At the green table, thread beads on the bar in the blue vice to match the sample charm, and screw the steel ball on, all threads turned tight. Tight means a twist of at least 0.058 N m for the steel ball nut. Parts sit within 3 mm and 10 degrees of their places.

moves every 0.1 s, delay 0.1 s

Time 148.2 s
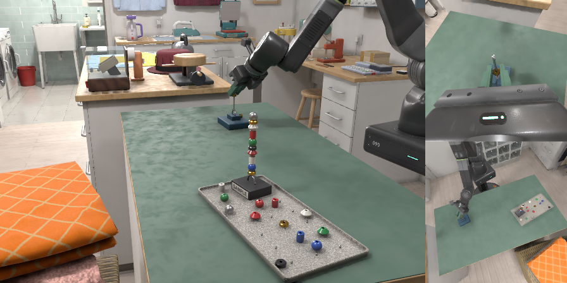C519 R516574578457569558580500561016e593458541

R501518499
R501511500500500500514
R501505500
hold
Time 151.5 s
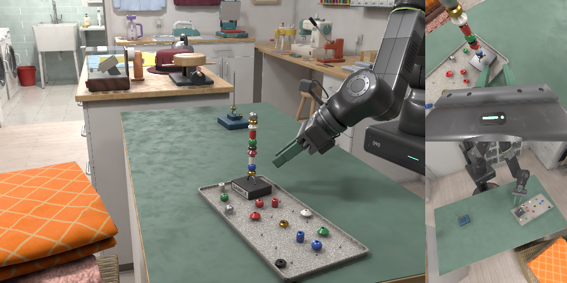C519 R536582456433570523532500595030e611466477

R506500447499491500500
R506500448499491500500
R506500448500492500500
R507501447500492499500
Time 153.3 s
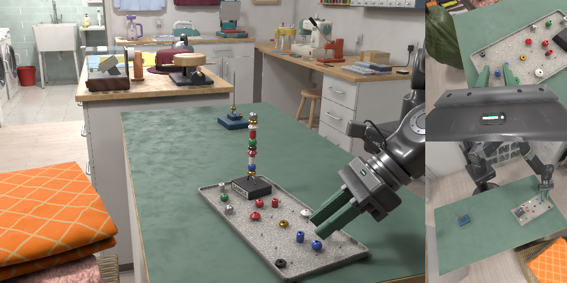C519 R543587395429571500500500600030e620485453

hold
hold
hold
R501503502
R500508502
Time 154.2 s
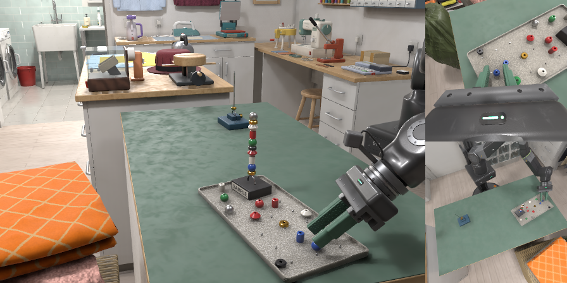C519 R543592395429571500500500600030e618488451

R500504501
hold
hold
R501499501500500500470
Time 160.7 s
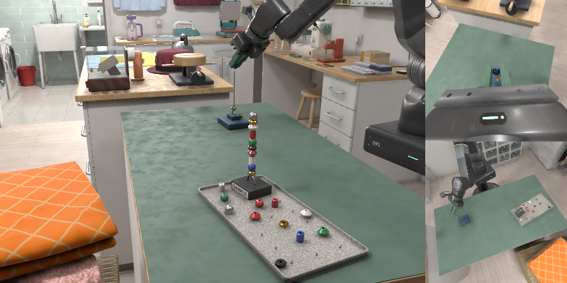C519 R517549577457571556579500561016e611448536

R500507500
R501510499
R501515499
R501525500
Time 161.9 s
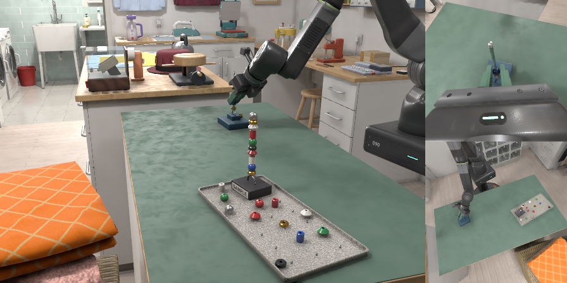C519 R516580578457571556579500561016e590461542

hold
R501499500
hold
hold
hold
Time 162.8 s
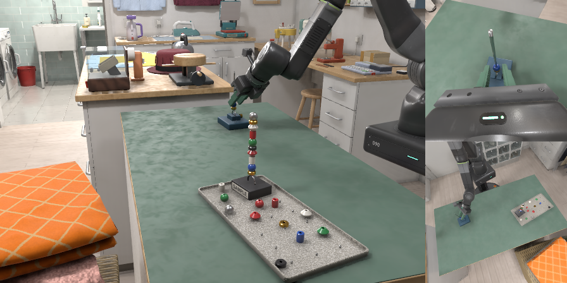C519 R518579575457571555578500562026e590461541

R497497467498491498500
R483504466497485497500
R475507466496483497500
R474506467496482497500
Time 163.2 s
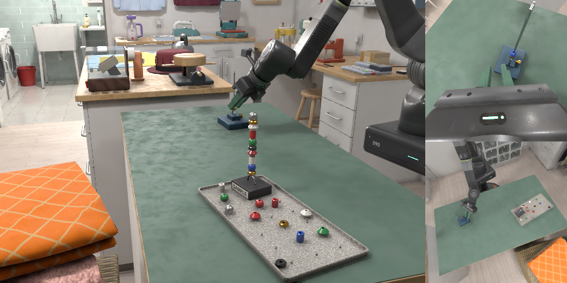C519 R515579560451574545567500574021e592459536

R476505466497482498500
R478505466497482498500
R479504466497481498500
R481504466497481498500
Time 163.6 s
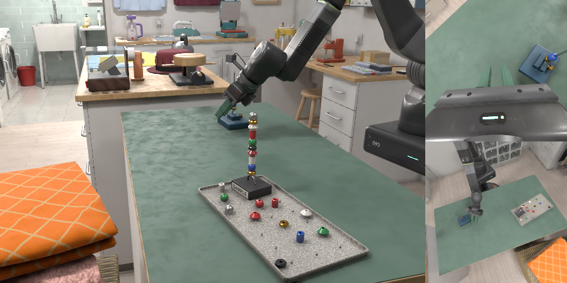C519 R504582545444578527545501589021e589461533

R483503465498482499500
R484502465498482499500
R485502465498481499500
R486501465498481499500
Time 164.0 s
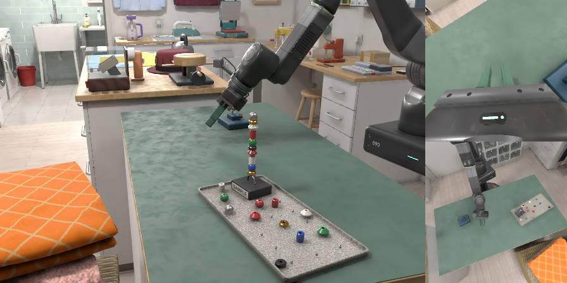C519 R497584530441580509518503598021e586464531

R489501465498482499500
R490500465498482499500
R491500465499481500500
R493499466499481500500
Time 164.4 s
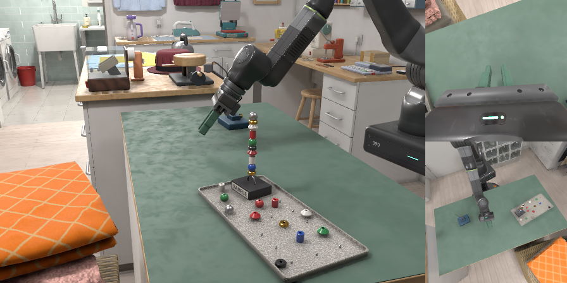C519 R492585516442581492494505600021e583467530

R495499466498482500500
R496499467498482501500
R497499467499481501500
R499499467499481501500
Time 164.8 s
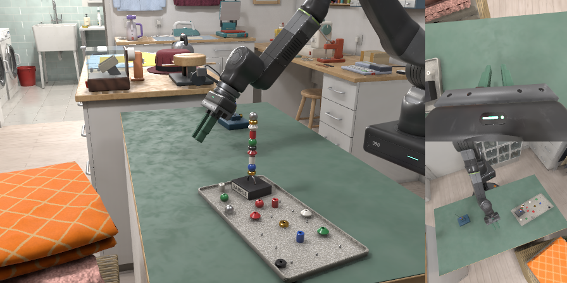C519 R489586500447580473463507593021e580470527

R501499468499482501500
R502499469499482501500
R503498470499482501500
R505499470499482501500
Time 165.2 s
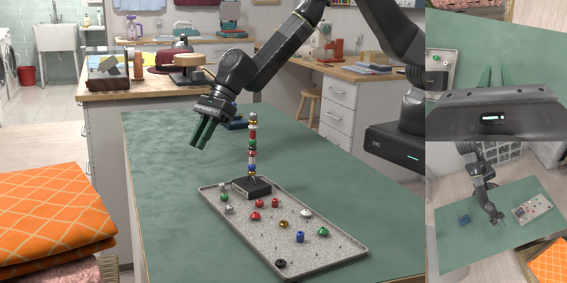C519 R489585486455579459439506579021e577473525

R506499471498481502500
R507498472498481502500
R508498473498482502500
R509499474499482502500
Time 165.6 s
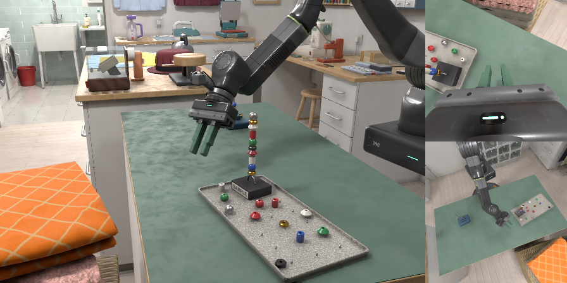C519 R492585473467578446419506558021e575476522

R510498475499482502500
R511497476498482502500
R513498477498482502500
R513498478498482502500
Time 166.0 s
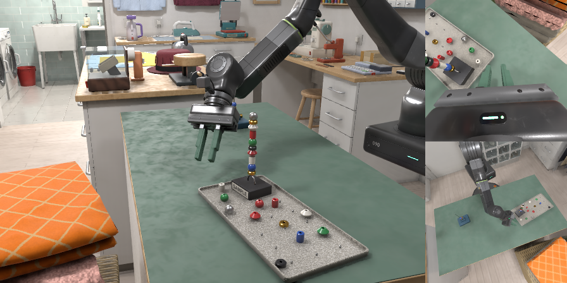C519 R496585462481576437406504534021e573480519

R513498478498482502500
R514498480497482502500
R515499482497482502500
R514500484498484502500
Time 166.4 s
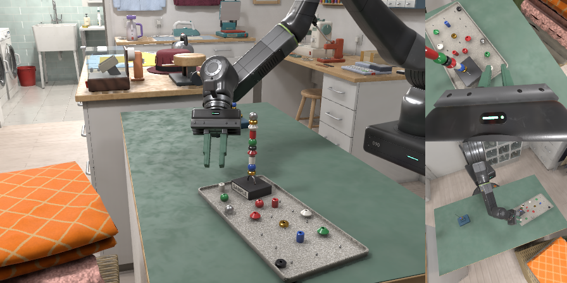C519 R502584453497573432400502507021e571483516

R511504489498489501500
R507507494499493501500
R503506498
R501503499
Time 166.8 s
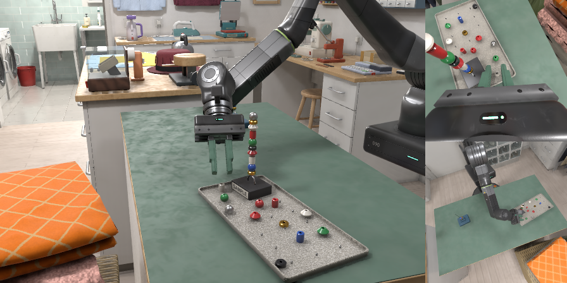C519 R506587449506572431400500491021e569487514

R501501500
hold
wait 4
R500499501
hold
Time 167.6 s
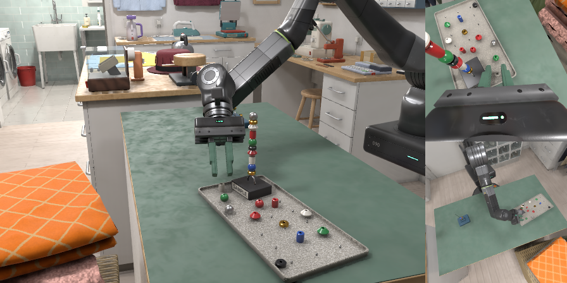C519 R506587448506572431400500491021e568487514

hold
hold
R501504500
R501509499
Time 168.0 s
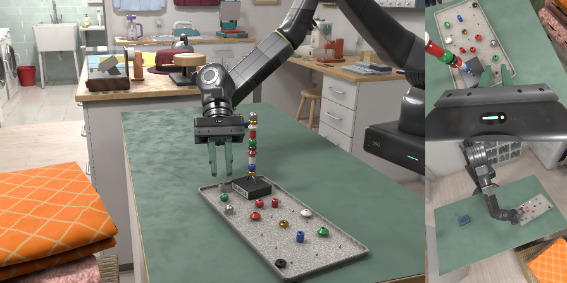C519 R506588449506572431400500491021e568487514

R501513499
R501514499
R502513499
R501509499
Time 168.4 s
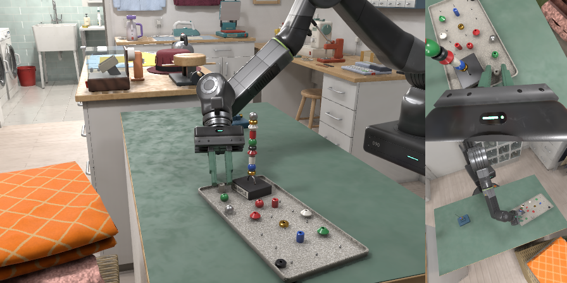C519 R506593448506572431400500491021e566491513

R501504500
hold
hold
R501499500500500500478
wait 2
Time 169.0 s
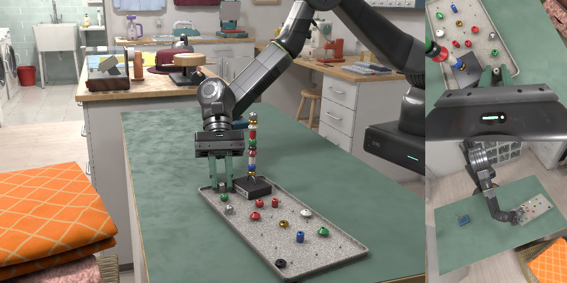C519 R506596448506572431400500491021e565492513

hold
hold
hold
R501498500
R501493500
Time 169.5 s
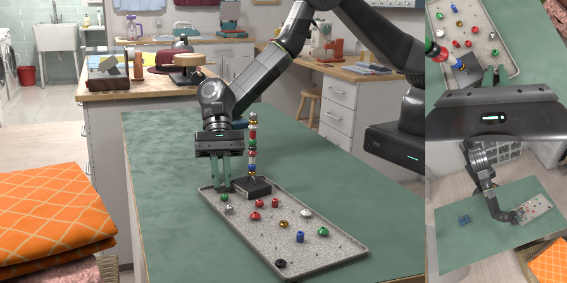C519 R506596448506572431400500491012e565492513

R501487501
R501478503
R502471509500502500500
R504473524500507500500
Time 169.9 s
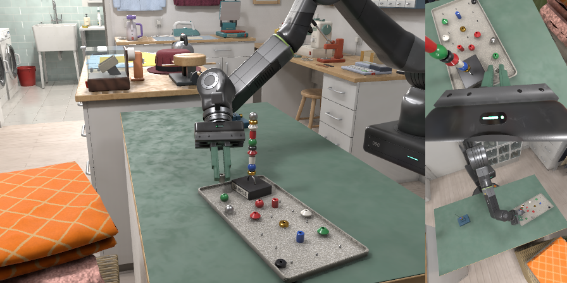C519 R506589449506572431400500492012e567489514

R507479538499511500500
R508483546499513500500
R508485549500513500500
R508485549501513500500
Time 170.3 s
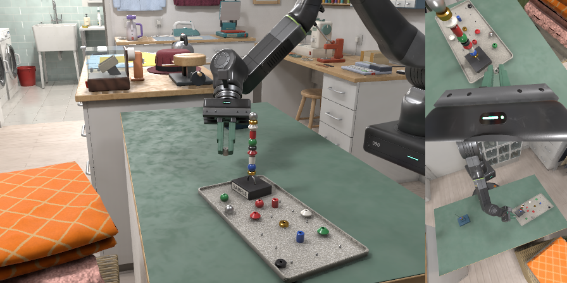C519 R508580466494571430400500509012e575477522

R508485549501514500500
R508485549501514500500
R508485549500514499500
R508485549500514499500
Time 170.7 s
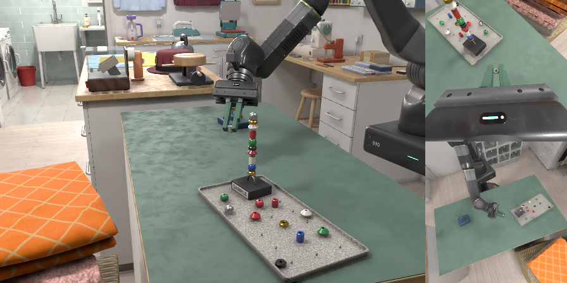C519 R511573488479571433404500530012e584466533

R508485550500514500500
R509485550501513500500
R509485550501513500500
R508485550501514500500
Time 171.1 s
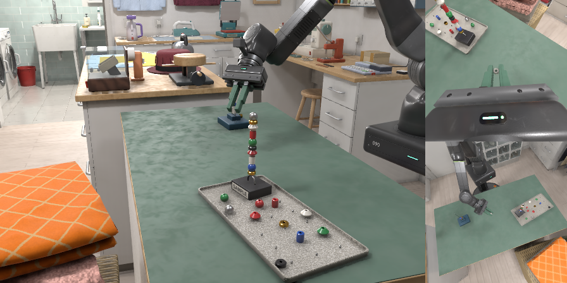C519 R514567511466571439413500549012e594458543

R508485550500514500500
R509485549500514500500
R509484550501514500500
R509485550501514500500
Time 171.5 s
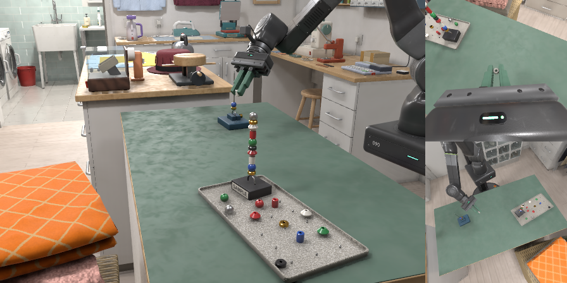C519 R517560533454571448425500566012e604453550

R508485550500514500500
R508485550500514500500
R509485551501514500500
R509485550501514500500
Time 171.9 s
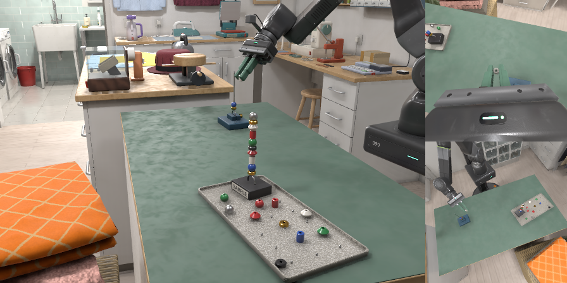C519 R521554556444571459441500581012e613449556

R508485548500513500500
R506488540500511500500
R503492530500509500500
R497496516501506500500
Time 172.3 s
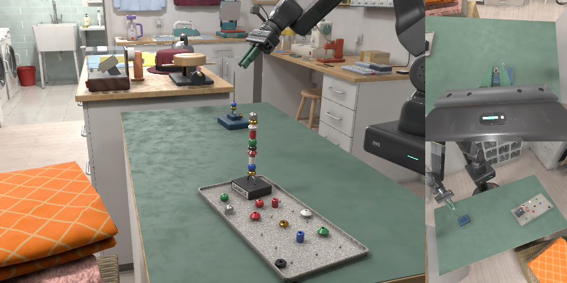C519 R523548576437571470457500590012e620447560

R493499505501503500500
R494501499
R497500498
R499499498
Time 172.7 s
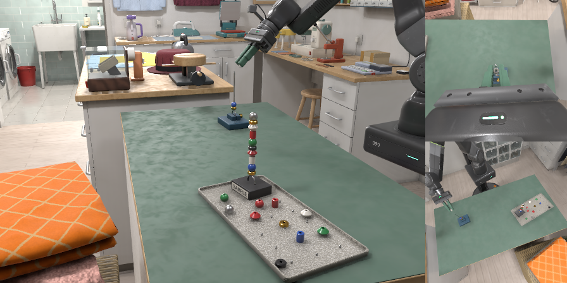C519 R521548578436572473461500592012e619448561

hold
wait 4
R501500498
hold
hold
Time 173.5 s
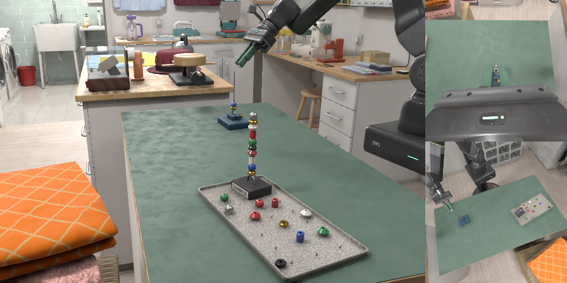C519 R521548578436572473461500592012e619448561

hold
R495499497
R490500495
R489502494
R491504495
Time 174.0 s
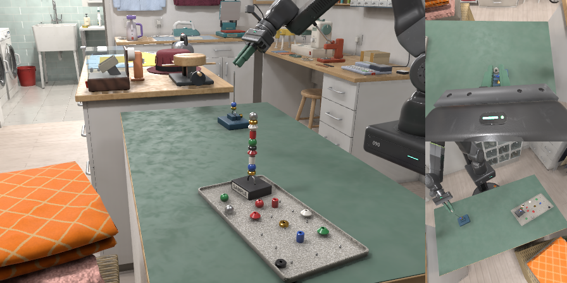C519 R518548577436572473461500592012e618448560

R495505497
R499507499
R501508500
R501510499
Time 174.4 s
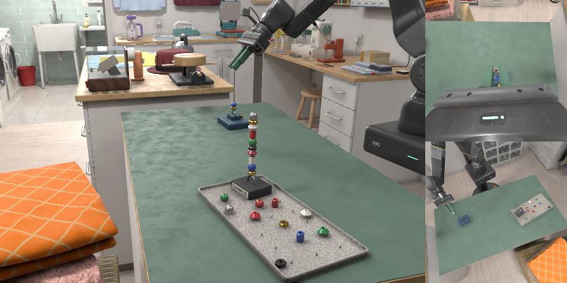C519 R516550576436572473461500592012e615450561

R501517499
R501526499
R500533500
R500535499
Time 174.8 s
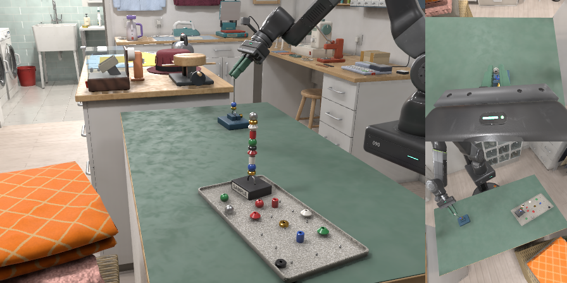C519 R516559576436572472461500592012e610452563

R501532499
R501528499
R501520500
R501511499500500500521
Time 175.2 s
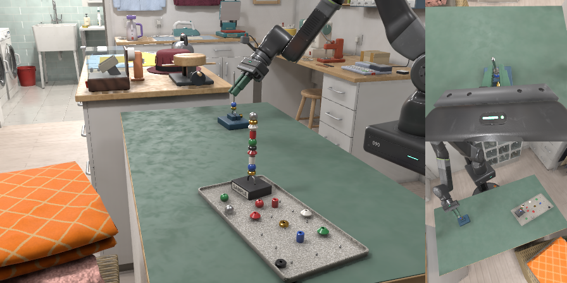C519 R516573576436572472461500592012e601459566

R501504499
hold
hold
hold
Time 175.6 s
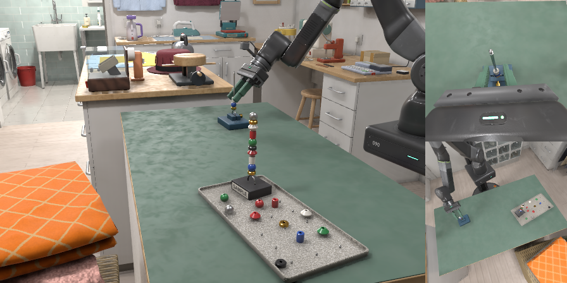C519 R516577576436572472460500592033e599460567

hold
R505498502
R512496504
R520492505
R523490501500500499500
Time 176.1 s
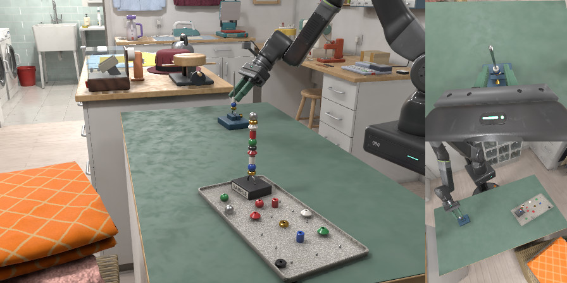C519 R517576576436572472460500592033e601459567

R514493482500500498500
R502497462501500496500
R495498450501499495500
R495498448501499495500
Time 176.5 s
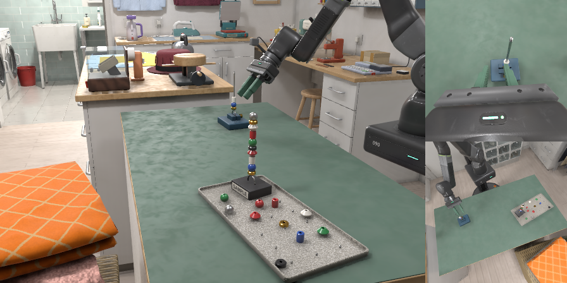C519 R524573569438574473461501592033e605455562

R498498448502500496500
R501498447502500496500
R504498447501500496500
R506498448501500497500
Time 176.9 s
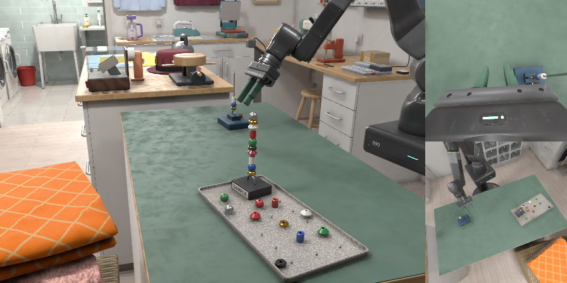C519 R522572546444579474460501592033e605452548

R509497448502500497500
R512496449502500497500
R515496450502500498500
R517497450502500498500
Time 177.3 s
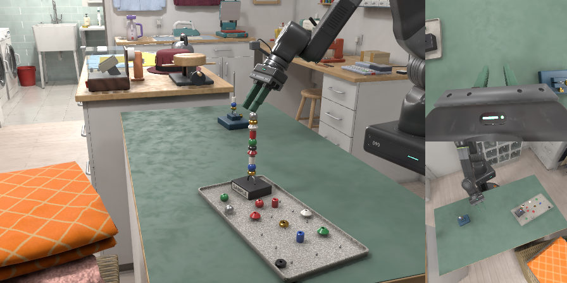C519 R526572524448582477461501592033e608449536

R518497450502500498500
R518497451503501499500
R516497451503502500500
R514497450502502501500
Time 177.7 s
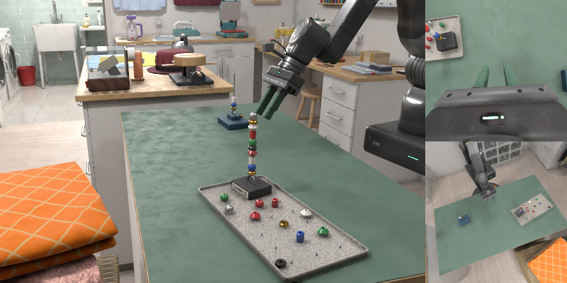C519 R534570502449584481462498592033e614447524

R511497450502503502500
R508497450501504502500
R504499449500504503500
R500500449500505504500
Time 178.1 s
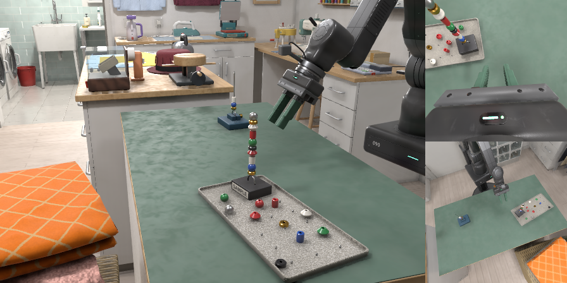C519 R538569483447584486466494594033e617447512

R495501449500506504500
R491503449499506504500
R487506451498506505500
R485508452497507505500
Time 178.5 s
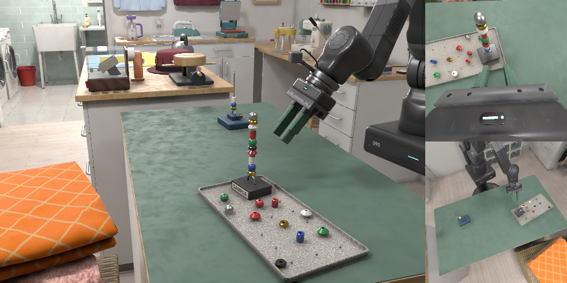C519 R537570457441580491475492597033e616453497

R483510454497507505500
R481513455497507505500
R478516458496508505500
R478518462496508504500
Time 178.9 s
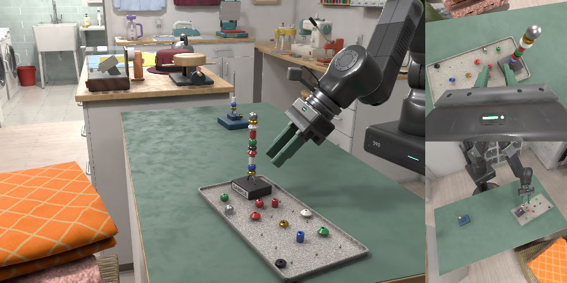C519 R529575436434575495487495599033e610464481

R481518470497506503500
R485517477497504503500
R491514488498503502500
R496511495
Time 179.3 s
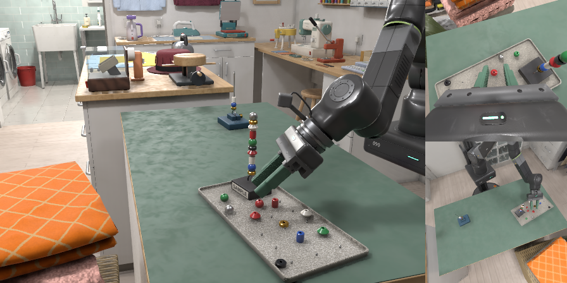C519 R521584421431572498497499600033e605477469

R499507499499500501500
R500504501
R500501502
R500499501500500500500
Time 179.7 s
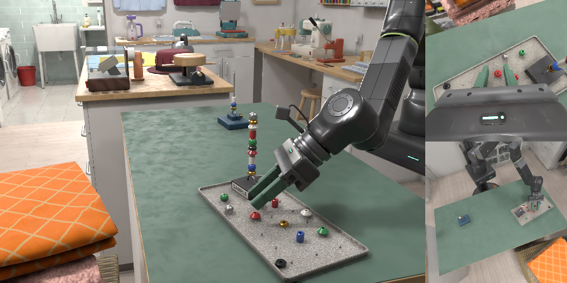C519 R520588420430571498498500600033e603480467

R500499501
hold
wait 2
R500499502
R500499503
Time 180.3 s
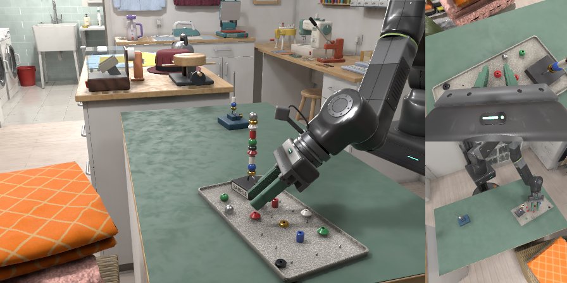C519 R519588420430571499498500600033e603481467

hold
hold
hold
R501503501
R501508501
